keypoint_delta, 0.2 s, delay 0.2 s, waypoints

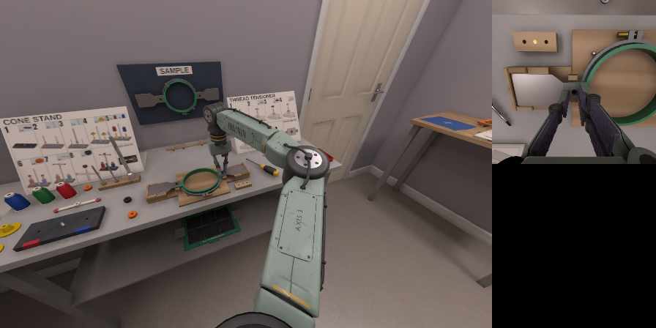R -105 443 574, 0 100 0, -93 0 -37, 16. Base. Camera 481, 0 59 81, 100 0 0

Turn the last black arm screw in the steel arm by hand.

R497501498489500516512500485 B500500500
